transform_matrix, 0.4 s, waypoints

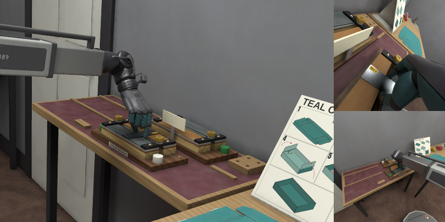R 670 159 61, 1 -2 -100, 27 -96 2, 15, tips 15 22 122, 16 72 123, 7 32 70, -8 28 65, -16 31 57. Base. Camera 200 -1090 527, 39 88 -28, 92 -38 9
matrix: 0.962 0.273 0.011 0.670 0.273 -0.962 -0.017 0.159 0.006 0.019 -1.000 0.061; gripper: 0.015; thumb: 0.015 0.022 0.122; index: 0.016 0.072 0.123; middle: 0.007 0.032 0.070; ring: -0.008 0.028 0.065; little: -0.016 0.031 0.057
base: 0.000 0.000 0.000

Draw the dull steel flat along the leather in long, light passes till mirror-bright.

matrix: 0.962 0.273 0.010 0.656 0.273 -0.962 -0.016 0.208 0.005 0.018 -1.000 0.060; gripper: 0.000; thumb: 0.016 0.037 0.118; index: 0.017 0.055 0.120; ring: -0.008 0.028 0.064
